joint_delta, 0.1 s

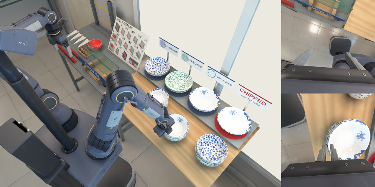R joints -14 17 -56 127 8 20 -122, 321 -395 105, 18 -5 -98, 95 -25 18, 12. L joints -5 -7 -3 96 -20 92 2, 330 308 383, 0 0 -100, 0 -100 0, 110. Torso joints 532. Base. Camera -150 -604 1084, 50 38 -78, 56 -83 -5

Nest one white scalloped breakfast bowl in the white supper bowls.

R541513536500523481477500 B500500500
